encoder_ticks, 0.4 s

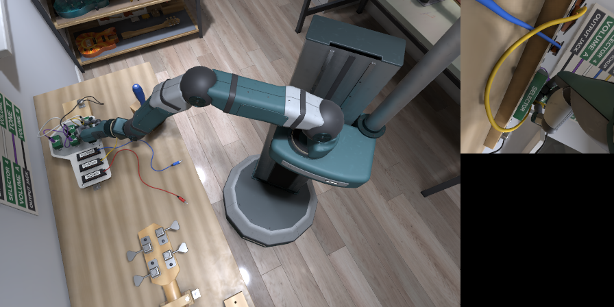R joints 76 70 74 -43 -77, 225 -779 860, -38 -88 -27, 91 -42 7, 0, tips 13 37 105, 19 55 109, 6 45 63. Torso joints 620. Base. Camera 521 -112 1712, -41 -12 -90, -36 93 3
2912,2839,2890,1556,1170,0,13,37,105,19,55,109,6,45,63,620,0,0,2048

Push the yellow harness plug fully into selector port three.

2913,2857,2880,1557,1167,0,19,55,94,23,37,95,6,45,62,619,0,0,2048
